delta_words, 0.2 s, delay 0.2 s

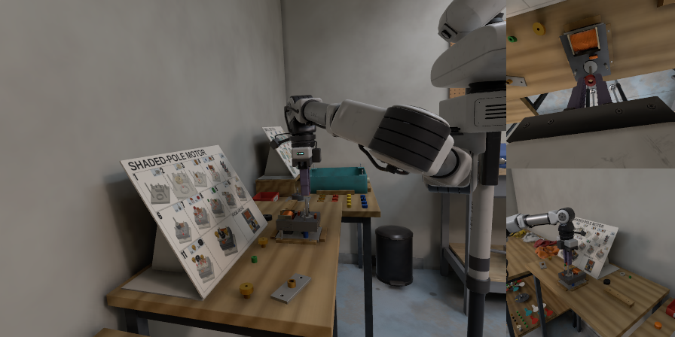R 133 174 777, 1 100 -1, 31 0 95, 19. Base. Camera 304, -1 13 99, 100 7 0

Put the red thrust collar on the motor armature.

R down 20 close 5 B500500500
